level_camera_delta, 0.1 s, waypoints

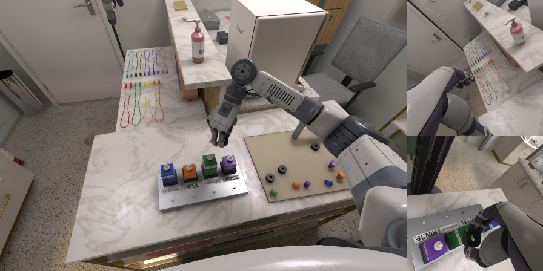R 67 481 375, 1 100 1, -62 1 -78, 26, tips 15 26 124, 25 67 125, 6 67 125, -10 43 56, -22 42 51. L -195 128 465, 0 100 0, 20 0 -98, 96, tips 15 12 123, 21 -106 124, 4 -106 125, -13 -107 122, -28 -104 102. Base. Camera 688, 0 77 63, 100 0 0

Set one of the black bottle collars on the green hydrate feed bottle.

R470500480499484500486t502518495i498490497m500491497r500500500l501499501 L500500500500500500500 B500499500
